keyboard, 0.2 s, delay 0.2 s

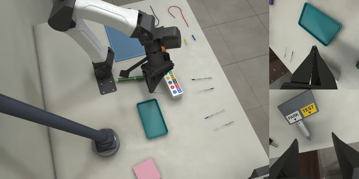R 359 791 41, 0 100 5, -28 -5 96, 75. L 57 807 383, 23 82 -52, -45 57 69, 3. Camera 918, 0 90 43, 100 0 0

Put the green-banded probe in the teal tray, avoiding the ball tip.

L> a5 f14 s8 i5 e11 l7 x3
